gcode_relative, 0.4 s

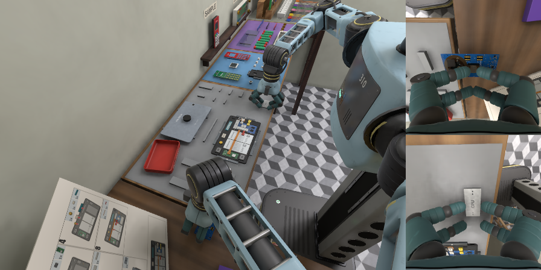R 307 -233 -3, 1 7 -100, -99 13 0, 21, tips 19 -18 109, 19 19 109, -19 19 109, -19 -19 109. L 416 303 31, 14 -1 -99, 12 99 1, 8, tips 19 12 109, 19 -12 109, -19 -6 107, -19 6 107. Base. Camera 318 499 586, 24 -64 -73, -95 -30 -5

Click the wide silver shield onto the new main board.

T1 G91 G1 X-0.3 Y0.7 Z-0.5 A0.0 B0.0 C0.0 S14.5
T1 M100 (thumb) 0.0 5.0 0.0
T1 M100 (index) 0.0 -4.7 0.2
T1 M100 (middle) 0.0 -5.1 0.1
T1 M100 (ring) 0.0 5.1 0.1
T2 G91 G1 X0.0 Y0.0 Z0.0 A0.0 B0.0 C0.0 S0.0
